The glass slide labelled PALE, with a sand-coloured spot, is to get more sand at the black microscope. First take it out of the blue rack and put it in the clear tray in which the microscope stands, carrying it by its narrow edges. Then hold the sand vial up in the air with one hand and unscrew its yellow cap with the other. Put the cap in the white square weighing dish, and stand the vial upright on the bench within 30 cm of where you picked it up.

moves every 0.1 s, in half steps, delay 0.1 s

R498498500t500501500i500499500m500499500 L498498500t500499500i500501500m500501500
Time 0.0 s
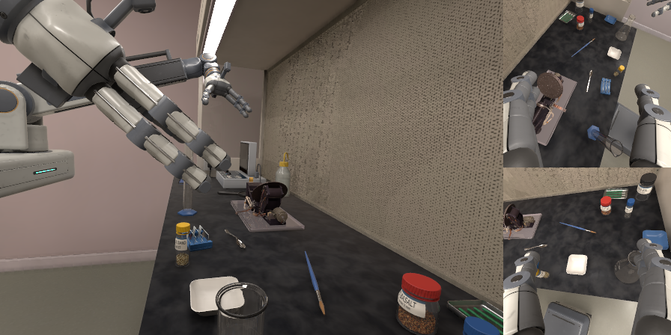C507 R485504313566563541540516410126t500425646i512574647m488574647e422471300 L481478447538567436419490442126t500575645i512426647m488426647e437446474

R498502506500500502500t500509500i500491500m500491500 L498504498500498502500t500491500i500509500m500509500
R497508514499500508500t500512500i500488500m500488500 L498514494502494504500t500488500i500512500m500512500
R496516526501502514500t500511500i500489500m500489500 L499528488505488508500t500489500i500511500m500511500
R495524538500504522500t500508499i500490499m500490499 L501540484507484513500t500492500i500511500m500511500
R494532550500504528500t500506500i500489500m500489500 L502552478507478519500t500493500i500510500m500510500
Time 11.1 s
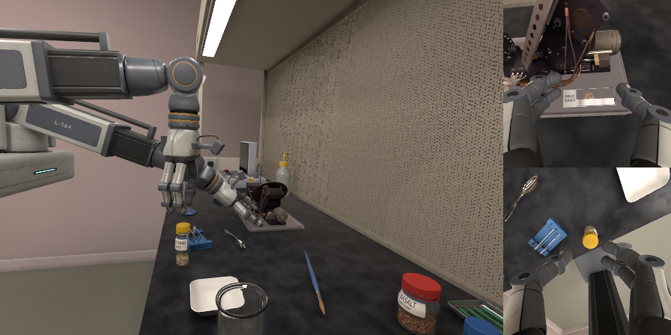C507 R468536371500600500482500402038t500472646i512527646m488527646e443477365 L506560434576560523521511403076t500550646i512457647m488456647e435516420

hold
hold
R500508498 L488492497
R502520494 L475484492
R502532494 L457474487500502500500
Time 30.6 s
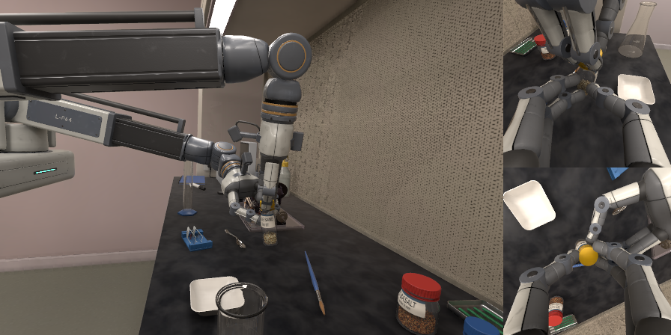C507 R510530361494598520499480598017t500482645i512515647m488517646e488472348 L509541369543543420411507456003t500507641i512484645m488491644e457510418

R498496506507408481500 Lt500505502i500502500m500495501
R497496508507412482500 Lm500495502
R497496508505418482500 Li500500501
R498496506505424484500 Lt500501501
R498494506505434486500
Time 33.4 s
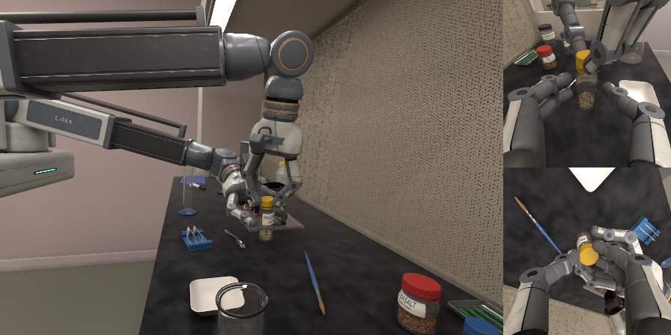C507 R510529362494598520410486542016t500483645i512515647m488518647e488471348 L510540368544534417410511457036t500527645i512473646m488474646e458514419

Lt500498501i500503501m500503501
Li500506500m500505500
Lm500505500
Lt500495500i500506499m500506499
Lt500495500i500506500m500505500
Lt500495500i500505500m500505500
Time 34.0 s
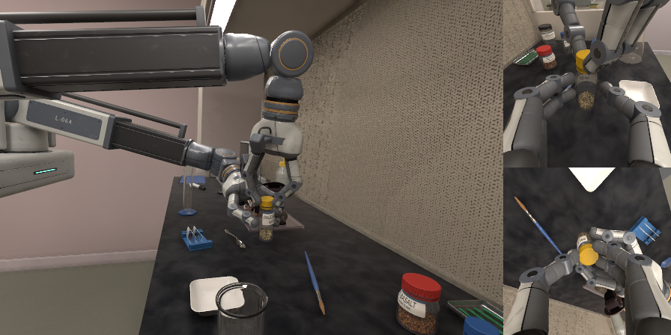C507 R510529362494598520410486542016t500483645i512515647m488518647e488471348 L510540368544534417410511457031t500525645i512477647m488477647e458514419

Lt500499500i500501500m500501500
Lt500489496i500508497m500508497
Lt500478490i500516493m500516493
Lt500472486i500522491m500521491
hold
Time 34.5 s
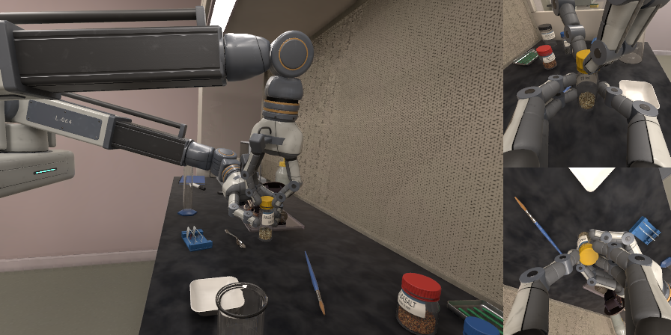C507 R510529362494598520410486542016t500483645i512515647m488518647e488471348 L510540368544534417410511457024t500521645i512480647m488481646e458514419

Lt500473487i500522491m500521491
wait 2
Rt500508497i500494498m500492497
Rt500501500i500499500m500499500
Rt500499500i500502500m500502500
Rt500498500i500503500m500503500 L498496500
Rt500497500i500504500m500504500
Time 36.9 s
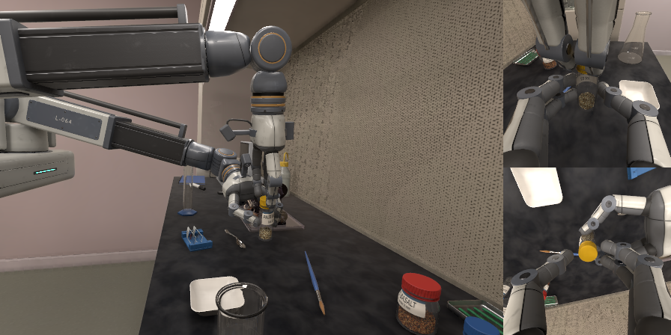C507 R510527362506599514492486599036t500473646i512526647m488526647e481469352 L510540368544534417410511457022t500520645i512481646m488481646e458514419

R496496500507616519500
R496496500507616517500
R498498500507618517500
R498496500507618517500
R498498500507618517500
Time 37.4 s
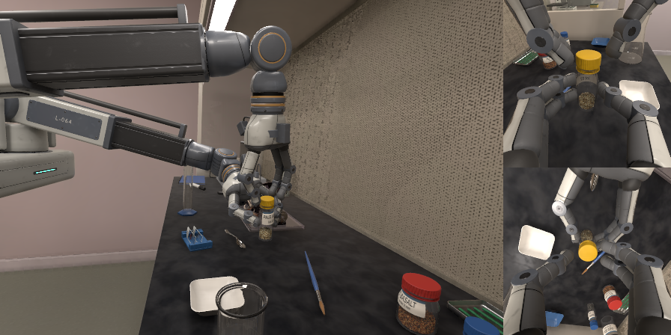C507 R510527362506599514581487557036t500473646i512526647m488526647e481469352 L510540368544534417410511457022t500520645i512481646m488481646e458514419

R498496500507616517500
R498498502507616517500
R498496500507616517500
R496498500507618517500
R496496500509618517500
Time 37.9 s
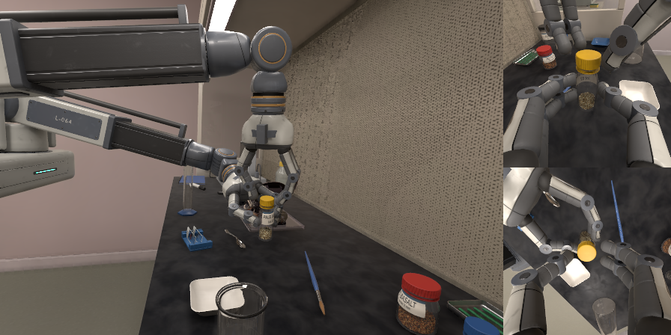C507 R510527362506599514591500459036t500473646i512526647m488526647e481469352 L510540368544534417410511457022t500520645i512481646m488481646e458514419

R498496500509618519500
R498496500507616519500
R498498500507616519500
R498498502507616517500
R498498500507618517500
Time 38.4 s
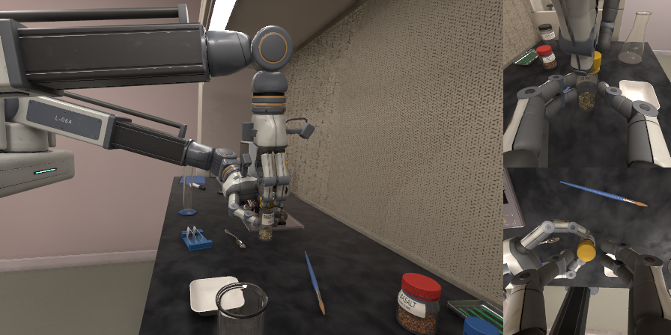C507 R510527362505599514512514402036t500473646i512526647m488526647e481469352 L510540368544534417410511457022t500520645i512481646m488481646e458514419

R498496500507618517500
R498496500507616519500
R498496500505606516500
R498498500505586512500
R496498502503558508500
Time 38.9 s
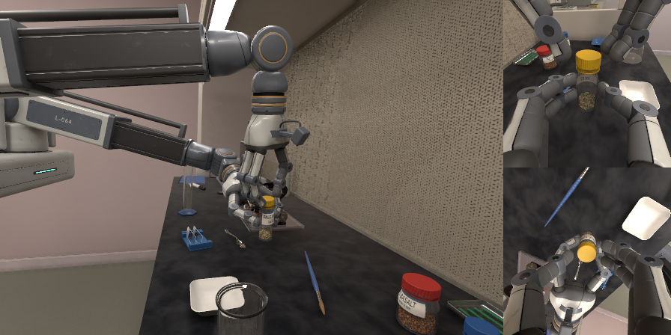C507 R510527362505599514422513438036t500473646i512526647m488526647e481469352 L510540368544534417410511457022t500520645i512481646m488481646e458514419

R496498500502528504500
R498496500
hold
hold
R500500500
R502504500t500501500i500499500m500498500
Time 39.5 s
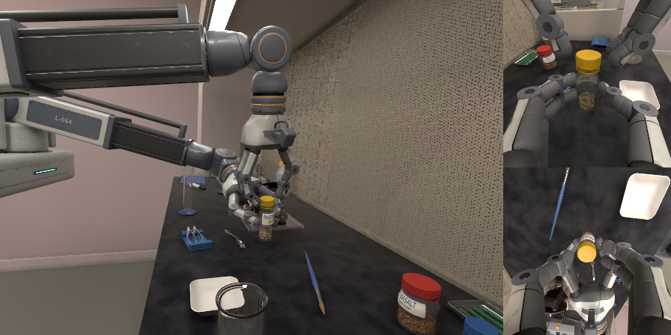C507 R510527362506599514409511461036t500473646i512526647m488526647e481469352 L510540368544534417410511457022t500520645i512481646m488481646e458514419

R502506500t500504499i500496499m500496499
R500504500t500501500i500499500m500499500
R500500500t500501500i500499500
hold
Rt500504500i500496500m500495500
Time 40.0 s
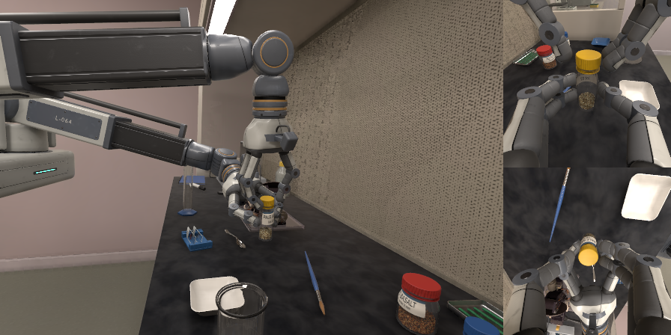C507 R511529362505599514409511461033t500475645i512524647m488524647e482471352 L510540368544534417410511457022t500520645i512481646m488481646e458514419

Rt500505500i500495500m500494500
Rt500505500i500495500m500494500
Rt500505500i500495500m500494500 Lt500474488
Rt500505500i500495500m500499499
Rt500499500i500495500
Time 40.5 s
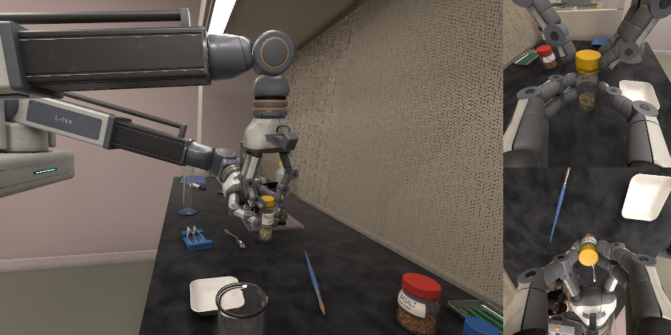C507 R511528362505599514409511461021t500480646i512518647m488519648e482471352 L510540368544534417410511457022t500520645i512481646m488481646e458514419

Rt500499500i500495500
Rt500502499i500499499m500498499
Rt500512496i500493497m500490497
Rt500518493i500488495m500486496
Rt500515494i500489496m500487496
Rt500516493i500488495m500485495
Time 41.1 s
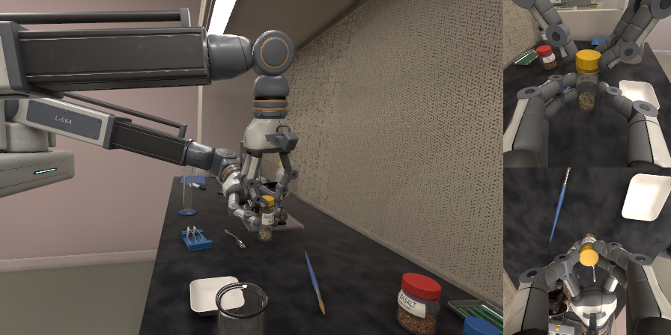C507 R511529362506599514409511461017t500483645i512514646m488519647e482471352 L510540368544534417410511457022t500520645i512481646m488481646e458514419

Rt500519492i500486495m500483494
hold
Ri500487495m500482493
Rm500481493
Rt500520491i500487494
Rm500480492
Rt500521490i500486494
hold
Rt500522490i500486494m500479492
Rt500522489i500485493m500478491
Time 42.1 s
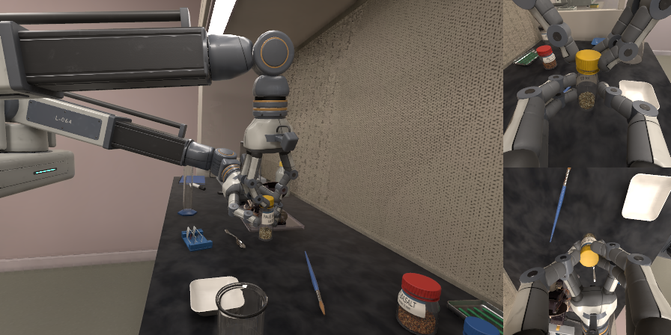C507 R511529362506599514409511461015t500484645i512513646m488519647e482471352 L510540368544534417410511457022t500520645i512481646m488481646e458514419

R498496502500494500500t500523489
R498496502498482498500
R498496502498472496500t500525488i500483493m500476490
R498496502498464494500t500525487i500483492m500476489
R498496500498460494500
R498496502496458494500i500482492
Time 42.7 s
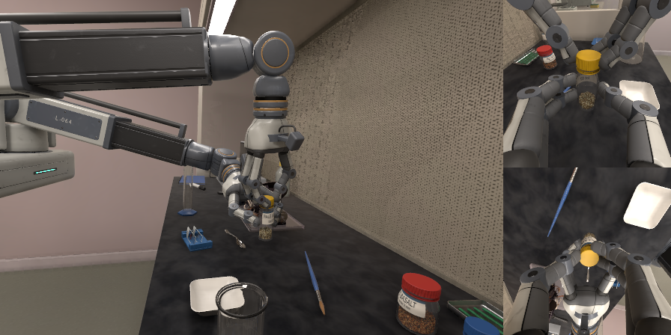C507 R511529362505599514417512446015t500484645i512513646m488519647e482471352 L510540368544534417411511457022t500521645i512481646m488482646e458514419

R498496502496458494500
R498496502498460494500 Lt500472487m500519493
R498496500498470494500
hold
R500496502
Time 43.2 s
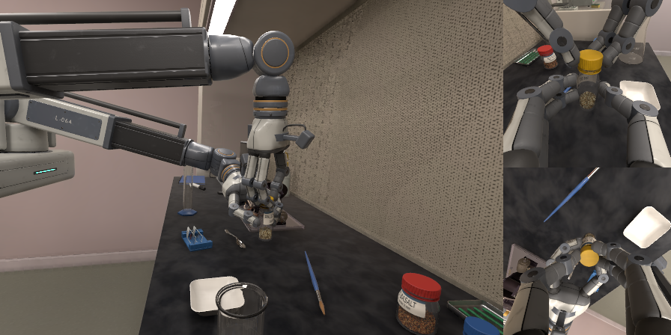C507 R511529362505599514439515422015t500484645i512514646m488519646e482471352 L510540368545534417411511456023t500522646i512482645m488483645e457514419

R500496502500498500500 Lt500471486i500520492m500517494
hold
R498496500500496500500
R498496502500484498500
R498496502498472496500
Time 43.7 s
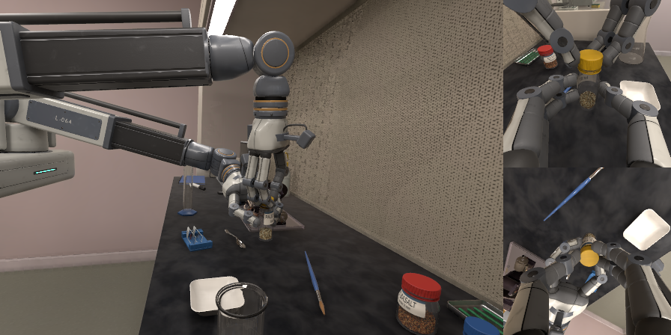C507 R511529363505599514440514421015t500484645i512514646m488519646e482471352 L510540368545534417411511456022t500522646i512482645m488483644e458514419

R498496502498464494500
R498496504498464494500
R500496502500474496500
Lt500471485i500519493m500515495
R498496500500496498500i500484493m500474489
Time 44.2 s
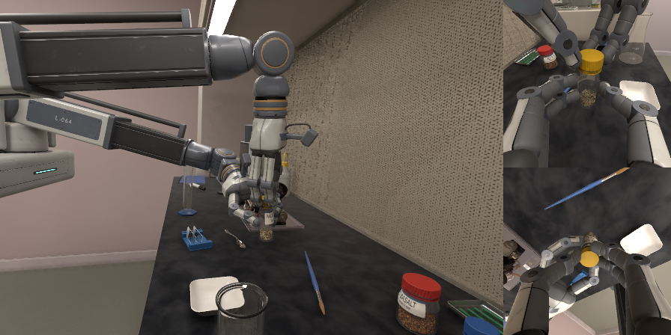C507 R511528363505599514462515409014t500484644i512512646m488519646e482471352 L510540368545534417411511456021t500522646i512482645m488484644e457514419

R498496502
hold
R498496502500508500500
R498498500502526504500
R498496498504546506500
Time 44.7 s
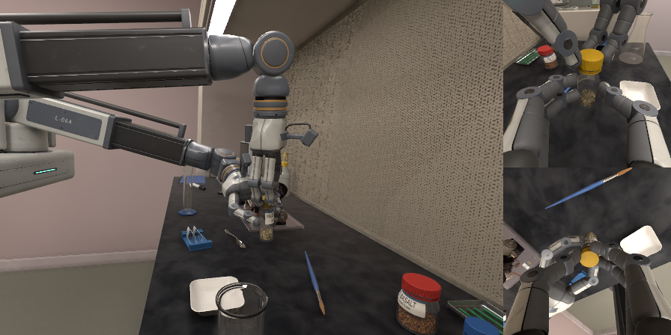C507 R511528363505599514463515408014t500484644i512512646m488519646e482471353 L510540368545534417411511456021t500521645i512482645m488484644e457514419

R498496498503560508500
R498496498503562508500
R498498498503556508500i500487494m500473488
R498498498504540506500t500513495i500494497m500486495 Lt500473487i500522492m500519493
Rt500499500i500501500m500499500
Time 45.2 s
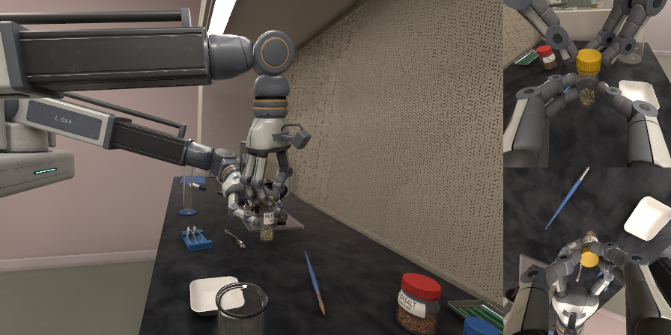C507 R511528362506599514423513437013t500484644i512509645m488520647e482471352 L510540368544534417410511457021t500519644i512480646m488482646e458514419

R496496500500506500500t500498500i500503501m500501500
Rt500498500i500503501m500503500
R496498502500500500500t500498499i500504500m500504499
Rt500494500i500512501m500506500
Rt500494500i500515501m500504500 Lt500475488i500523491m500521491
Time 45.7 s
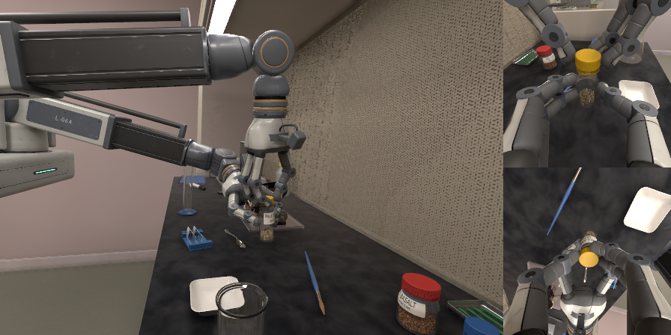C507 R511528362506599514418513444019t500481645i512512645m488523647e482471352 L510540368544534417410511457021t500519644i512480646m488482647e458514419

Ri500515501m500501500
R498496500t500498501i500506501m500499500
Ri500501500
R498496500500506500500i500498500
R496496500500516502500i500498500
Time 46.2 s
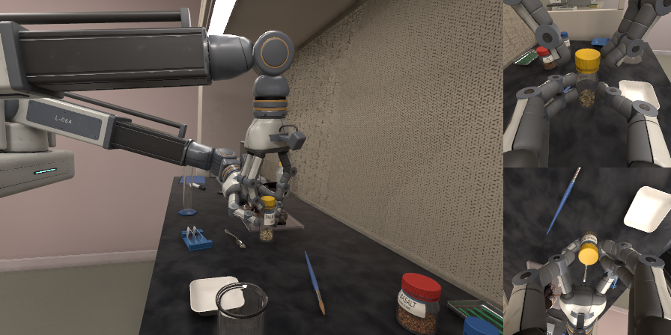C507 R511529362505599514418513444034t500475645i512527647m488526647e482471352 L510540368544534417410511457021t500519644i512480646m488482646e458514419

R494494500502526504500
R494494500502530504500
R496496498502524504500
hold
hold
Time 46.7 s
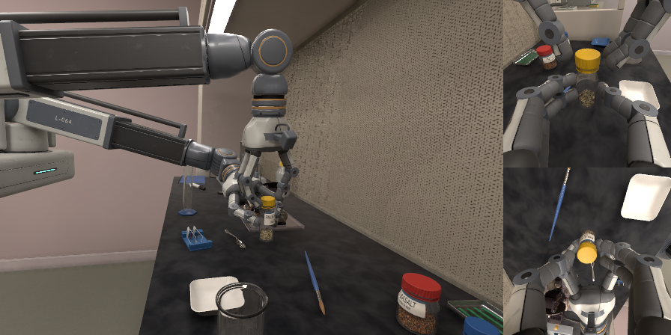C507 R510528362505599514409511461033t500475646i512525647m488525647e481470352 L510540368544534417410511457021t500519644i512480646m488482646e458514419

hold
R500498500494500500500
R504498500490500499500t500505500i500496500m500496500
R504498502492500499500i500495500m500495500
R500496500t500505500i500495500m500495500
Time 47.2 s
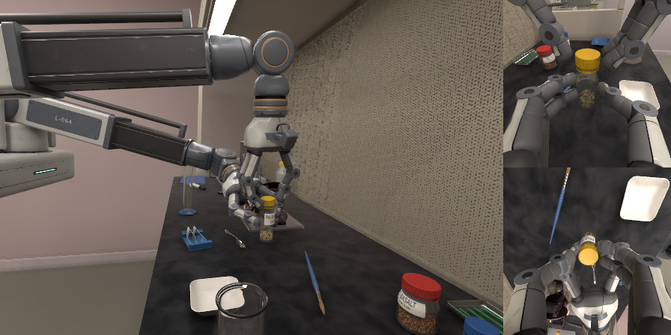C507 R511528362505599511408509462032t500476646i512524647m488524647e482470353 L510540368544534417410511457021t500519644i512480646m488482646e458514419

Rt500505500i500495500m500495500
Rt500505500i500495500m500495500
Rt500503500i500495500m500499500
Rt500500499i500495500
Rt500506498i500496499m500494498
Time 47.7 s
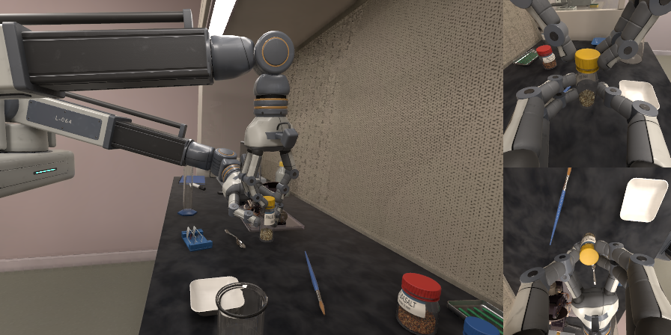C507 R511528362505599510408509462020t500481646i512517647m488520647e482470354 L510540368544534417410511457021t500519644i512480646m488482646e458514419

Rt500517493i500490495m500486495
Rt500523490i500486493m500482493
Ri500486494
Rt500520491i500487495
Rt500522489i500485494m500480492
Rt500524487i500483493m500478491
Rt500527486i500481492m500476490
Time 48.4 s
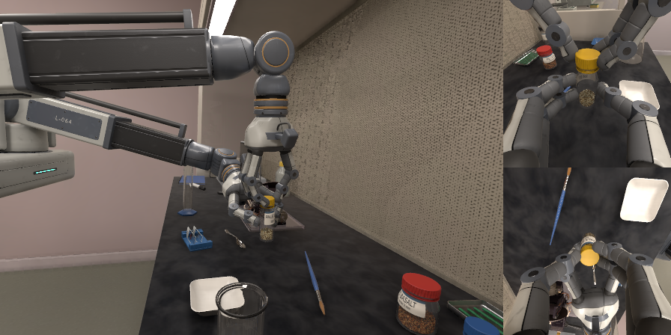C507 R511528362505599510408509462016t500484645i512515646m488519647e482470354 L510540368544534417410511457021t500519644i512480646m488482646e458514419

hold
Ri500482492
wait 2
Lt500487495i500512496m500511496
Lt500499500i500501500m500501500
Lt500501500i500499500m500499500
Lt500502500i500497500m500497500
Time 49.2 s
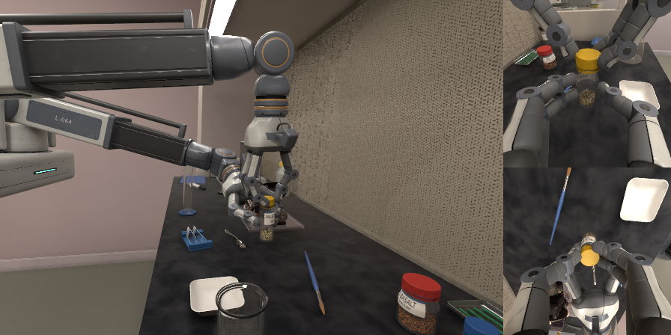C507 R511528362505599510408509462015t500485645i512514645m488519647e482470354 L510540368544534417410511457023t500521645i512480646m488482646e458514419

Rt500521490i500486495m500479492 Lt500502499i500497500m500496500
Rt500518492i500489496m500481493
hold
Lt500501501i500499500m500497500
L498498498496500500500t500502501i500499500
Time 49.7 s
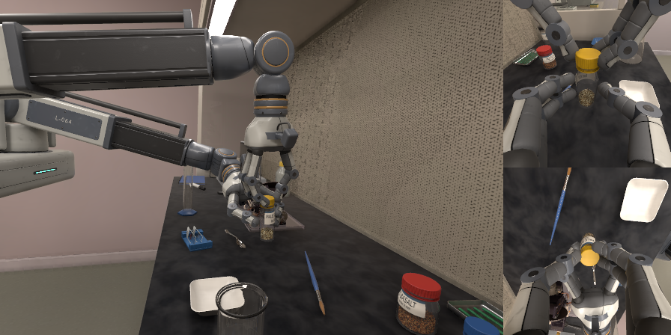C507 R511528362505599510408509462015t500484645i512514646m488520647e482470354 L510540368544534417410511457030t500523644i512476646m488477647e458514419

L500498494492500497500t500502501i500499500
L502500494492500497500
L500498496
L498496498498500500500t500501500
hold
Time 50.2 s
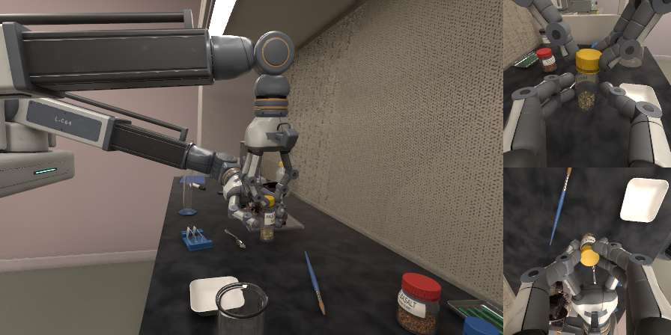C507 R511528362505599510408509462015t500484645i512514646m488520647e482470354 L510541367544530416410510457033t500525645i512475646m488475647e458516419

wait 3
Lt500496500i500505500m500505500
hold
Lt500496500i500505500m500505500
Lt500496500i500505500m500505500
Lt500496499i500503499m500504499
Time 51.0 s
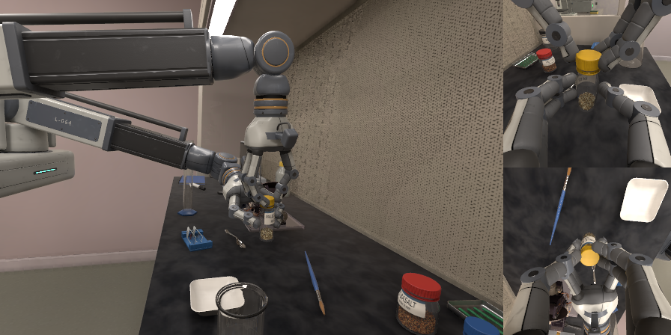C507 R511528362505599510408509462015t500484645i512514646m488520647e482470354 L510540367544530416410510457027t500523645i512479647m488479647e458516419

Lt500485495i500511496m500512496
Lt500476489i500519492m500519492
Lt500473487i500521491m500522491
Lt500473487i500522492m500523491
hold
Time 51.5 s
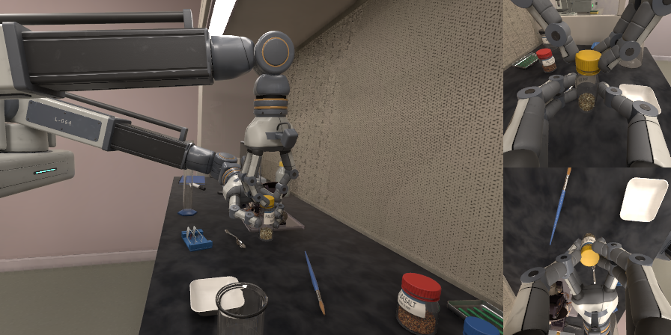C507 R511528362505599510408509462015t500484645i512514646m488520647e482470354 L510540367544530416410510456022t500520645i512481646m488481646e458516418

Rt500520491i500488495m500479492
Rt500522489i500486494m500477490 Li500521491
Rt500525487i500484493m500475489
Rt500526487i500483493m500474489
hold
Rt500524488i500486494m500476489
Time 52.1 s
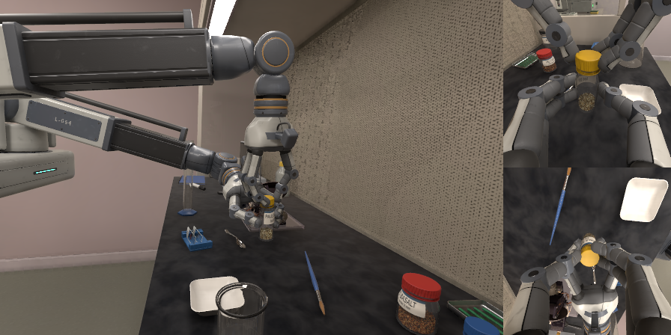C507 R511528362505599510408509462014t500484645i512513645m488520647e482470354 L510540367544530416411510456022t500520645i512481646m488481646e458516418

Rt500518492i500491497m500480492
hold
hold
L496498500
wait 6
R498498500500498500500
R498498500498484498500
R498498502498466496500
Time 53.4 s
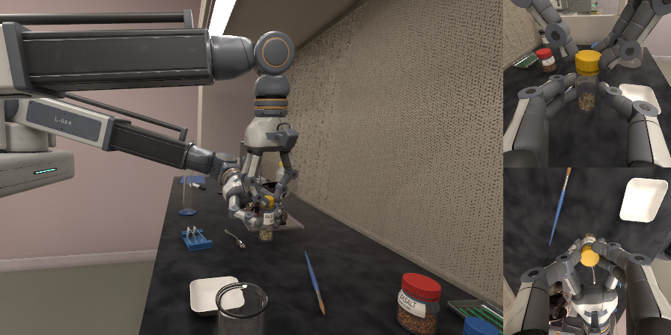C507 R511528362505599510408508461015t500484645i512513646m488520647e482470354 L510541366544530416411510456022t500520644i512481646m488481646e458516418

R500496502496450494500
R500496502496440494500t500521490i500488495m500478491
R498496502496434494500t500523489i500485494m500476490
R498498504496432494500t500526486i500483492m500474488
R498498504497432492500 Lm500520492
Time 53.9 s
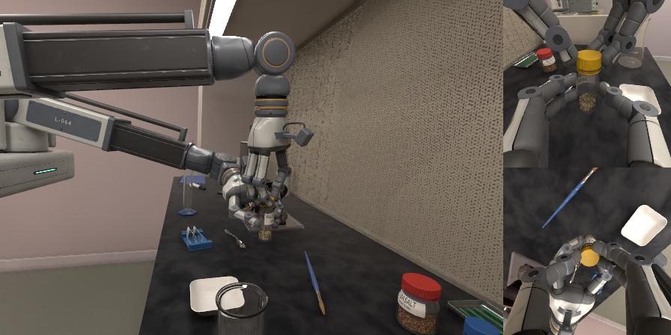C507 R511528362505599509432510427015t500484645i512514646m488519647e483470355 L510541367545530416411510456022t500521645i512482646m488482646e458516418

R498496504497434492500t500525487
R496496502496440494500
R498496502496450496500 Lt500470485i500518493m500517494
R498498502498468498500
Li500518494m500516495
